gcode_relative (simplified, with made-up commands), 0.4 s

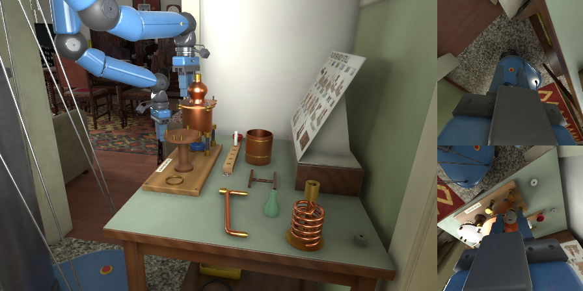R 425 215 990, 3 -6 -100, 54 84 -3, 30. L 308 344 781, 0 0 -100, 50 -87 0, 27. Base. Camera 473 -802 1176, 6 93 -35, 100 -6 2

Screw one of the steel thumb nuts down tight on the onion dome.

T1 G91 G1 X0.6 Y-0.1 Z0.0 A1.7 B2.5 C47.3 S29.8
